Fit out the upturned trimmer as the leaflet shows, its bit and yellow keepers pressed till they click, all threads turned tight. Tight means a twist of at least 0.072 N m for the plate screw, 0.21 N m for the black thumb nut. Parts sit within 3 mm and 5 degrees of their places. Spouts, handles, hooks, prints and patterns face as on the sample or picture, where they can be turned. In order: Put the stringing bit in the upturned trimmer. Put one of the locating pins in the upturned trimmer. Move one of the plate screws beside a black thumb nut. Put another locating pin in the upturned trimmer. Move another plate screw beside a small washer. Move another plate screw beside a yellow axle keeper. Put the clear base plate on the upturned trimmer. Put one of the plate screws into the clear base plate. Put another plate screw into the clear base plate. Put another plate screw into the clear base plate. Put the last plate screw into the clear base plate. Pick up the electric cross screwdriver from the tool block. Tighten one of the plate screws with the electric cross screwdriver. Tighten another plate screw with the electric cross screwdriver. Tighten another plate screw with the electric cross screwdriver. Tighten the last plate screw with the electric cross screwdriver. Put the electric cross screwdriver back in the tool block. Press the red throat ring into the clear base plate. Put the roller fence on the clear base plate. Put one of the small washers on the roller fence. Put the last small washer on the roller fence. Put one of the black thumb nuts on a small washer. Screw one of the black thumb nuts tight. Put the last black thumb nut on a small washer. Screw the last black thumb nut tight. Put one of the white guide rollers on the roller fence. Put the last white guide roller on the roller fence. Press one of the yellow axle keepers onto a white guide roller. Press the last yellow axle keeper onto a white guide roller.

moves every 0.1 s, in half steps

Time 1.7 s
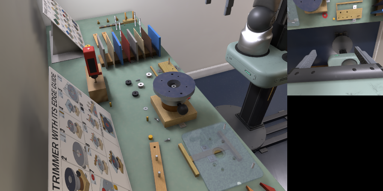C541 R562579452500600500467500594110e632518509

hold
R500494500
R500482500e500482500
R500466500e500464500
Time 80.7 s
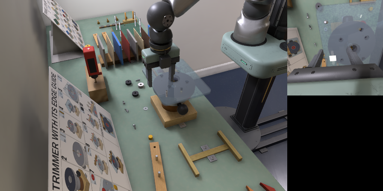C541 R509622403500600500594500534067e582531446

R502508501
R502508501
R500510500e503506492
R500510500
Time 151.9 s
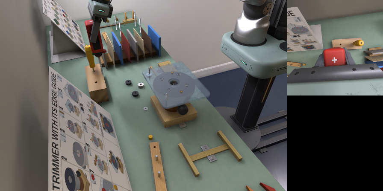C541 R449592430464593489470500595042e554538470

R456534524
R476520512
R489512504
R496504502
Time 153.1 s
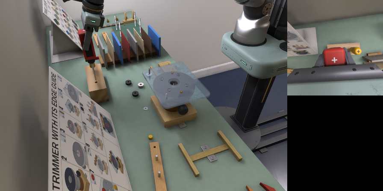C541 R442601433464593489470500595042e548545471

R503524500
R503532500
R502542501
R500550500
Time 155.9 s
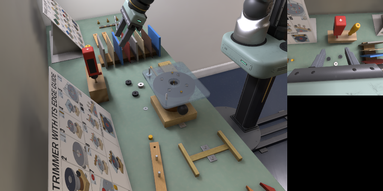C541 R476597435446584497471484594055e582516471

R608508504506498505500
R608510504
R605514504502500497500
R606516503500500493500
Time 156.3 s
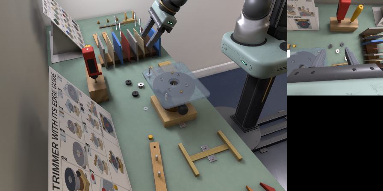C541 R500600435445584498470482594055e599508476

R607520501498500489500
R607528501497500488500
R604534499494500488500
R599544495493500490500
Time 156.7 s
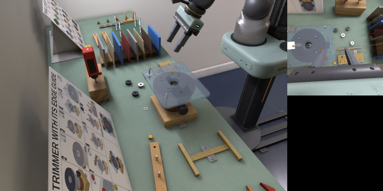C541 R524606435452588494468489594055e609504485

R593554493493498490500
R582568492492498491500
R566582490490500493500
R541594483491500498500e500516424
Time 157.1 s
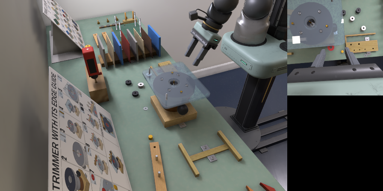C541 R540623433457589488467497594055e611504484

R519600482492498504500
R503604480492498507500
R489600482492500507500
R485580483495500506500
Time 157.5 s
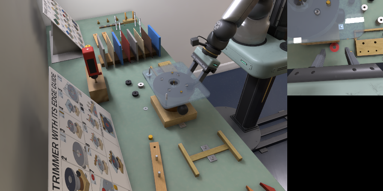C541 R540645429453587484467500594055e616516452

R486560489
R490540493
R492524494
R497510498
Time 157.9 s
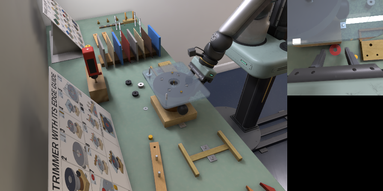C541 R538653427452586483467500594055e616527439

hold
R500500500
hold
R500502500500500500492
R496508499
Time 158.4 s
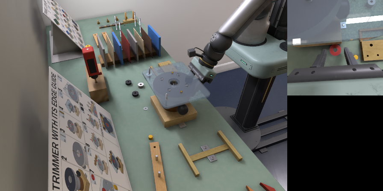C541 R538654427452586483467500594047e616527438

R490518497
R486522495499500502500
R488520496
R494514498
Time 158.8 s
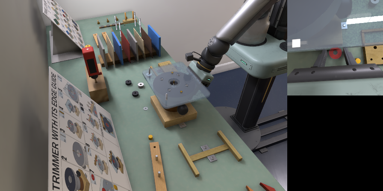C541 R536658426451586483467500594047e614532433

R496508499
hold
hold
hold
R500500500500500500460
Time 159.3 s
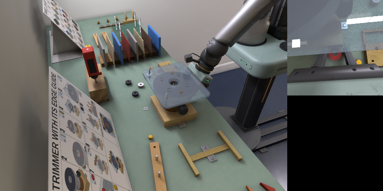C541 R535659426451586482467500594047e614533432

R500500500500500500460
R500500500500500500461
hold
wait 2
R503490502
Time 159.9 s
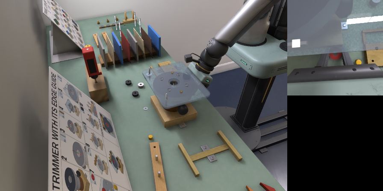C541 R535659426451586482467500594034e614533432

R510478507
R518458519501506498500
R524440528501514496500
R527430533500524493500
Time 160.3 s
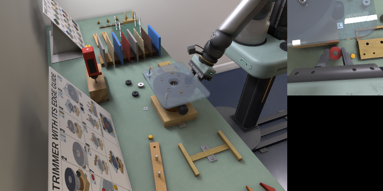C541 R539650430452586485472501596034e616523443

R527426533500532493500
R521420529499534494500
R514416521498534496500e505446609
R497418500497536498500e499464584
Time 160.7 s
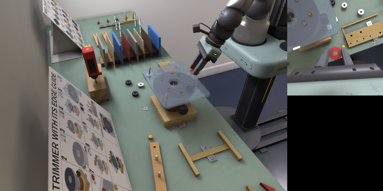C541 R543632436454588496496503600034e617508468

R479424479498536499500e497484543
R464442455500536500500
R450460440500536503500
R444478432502534504500
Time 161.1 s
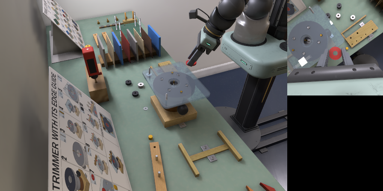C541 R536618428454588508524504597034e616508467

R442488431502534504500
R444496432506532505500
R447504437508526506500
R459514451505518504500
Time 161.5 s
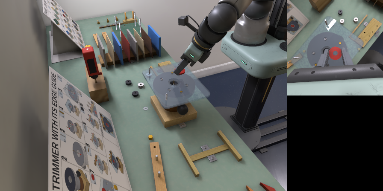C541 R524617413455586524547500588034e611520447

R471520468500508503500
R485520483500502503500
R496516495
R501510498
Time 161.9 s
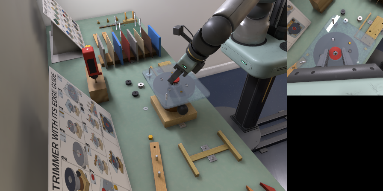C541 R520622408455585526551500586034e609526440

hold
hold
hold
R500502500
R500504500498500499500
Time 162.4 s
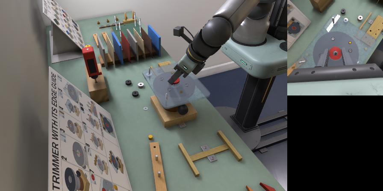C541 R520622408455585526551500586034e609526440

R500506500
R500506500
hold
hold
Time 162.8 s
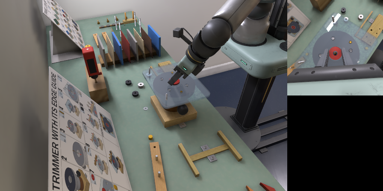C541 R520623408455586526551501586034e608527440

hold
hold
R502498501
hold
R500498500
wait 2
R500500500500500500510
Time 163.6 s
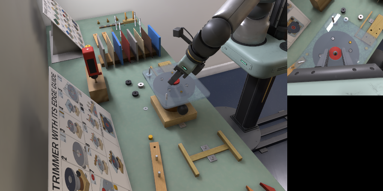C541 R520623408455586526551501586034e608526440

R500500500500500500509
hold
hold
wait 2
R503498500494500491500
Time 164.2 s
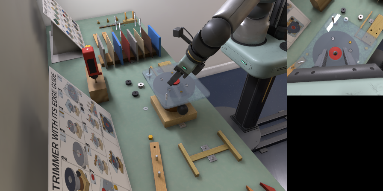C541 R520623408456586525550500586043e608526440

R505496496489500479500
R504492498483500472500
R505492496481500468500
R504496498481500468500
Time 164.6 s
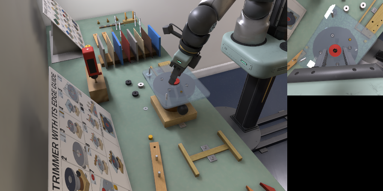C541 R521621408476596514551500586043e600522448

R500502500481500468500
R500506500483500469500
R499506502485500473500
R500506500489500482500
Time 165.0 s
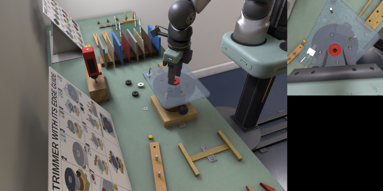C541 R521623408497600502551500586043e589522453

R500502500494500491500
R500500500498500496500
hold
hold
hold
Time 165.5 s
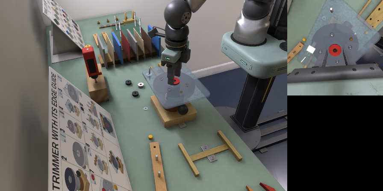C541 R521623408500600500551500586043e587522454

R500502500500500500475
hold
R500502500
R500504500
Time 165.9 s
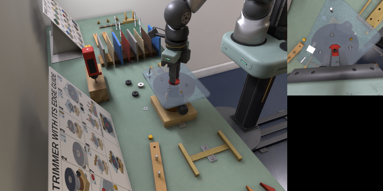C541 R521623408500600500551500586018e587523454

R500508500
R500510500
R500512500
R500516500
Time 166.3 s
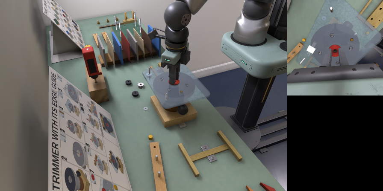C541 R521624408500600500551500586018e587523454

R502518501
R502516501
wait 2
R501506498
R500494497
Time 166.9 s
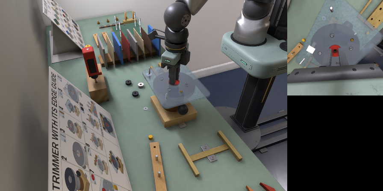C541 R521624407500600500551500586018e586523453

R485482486498504499500
R469476474496508499500
R456480459492518497500
R450482447488526496500
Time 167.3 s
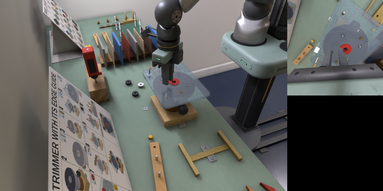C541 R514620400502600496559502581018e583526451

R450490440488530496500
R454498438489534494500
R460508434489534494500
R465514433488532493500
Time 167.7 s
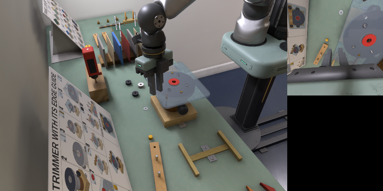C541 R504620386504599487578505563018e574537445

R471522433488532493500
R476530432490534493500
R482538434490534493500
R490546437489534494500
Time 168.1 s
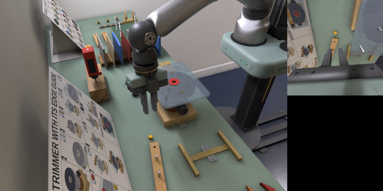C541 R499627371505597478592504540018e567552439

R496550442489534494500
R504554445488532493500
R510558450488530493500
R515558454489528494500
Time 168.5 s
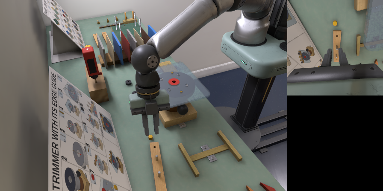C541 R501640359504595469599501516018e565561435

R516554462492518497500
R515544474496508499500
R509528484498504499500
R503518492
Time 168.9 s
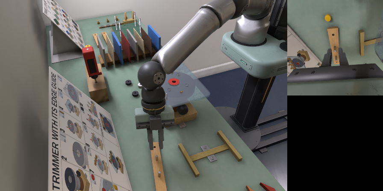C541 R504648354503594466600500509018e566567432

R500508497
hold
hold
hold
R499516494500500500527
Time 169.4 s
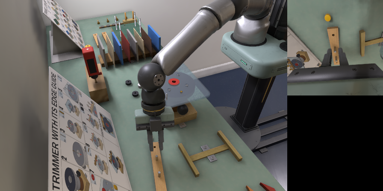C541 R503649354503594466600500509018e566568431

R500534487
R499542484
R501536486
R500528490
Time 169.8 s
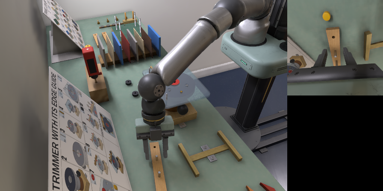C541 R503657351503594466600500509045e565575430

R500516493499498502500
R500506497
hold
hold
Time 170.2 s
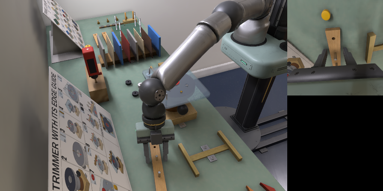C541 R503659350503594466599500510045e564577430

hold
R500500500500500500460
R500500500500500500460
R500500500500500500471
